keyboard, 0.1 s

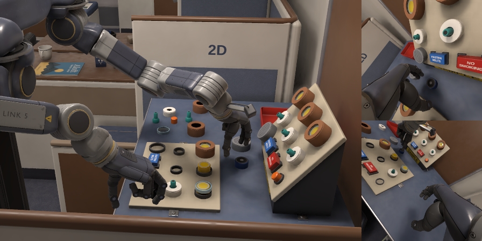R -94 568 746, 0 100 0, 96 0 27, 68, tips 15 5 124, 24 88 126, 6 88 126, -10 40 66, -22 39 59. L 156 627 1068, 0 100 0, -63 0 -77, 70, tips 15 -4 124, 24 -89 126, 7 -89 126, -10 -40 66, -21 -39 59. Base. Camera 699, 0 46 89, 100 0 0

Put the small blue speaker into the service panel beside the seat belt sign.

L> d5 f1 w2 q4
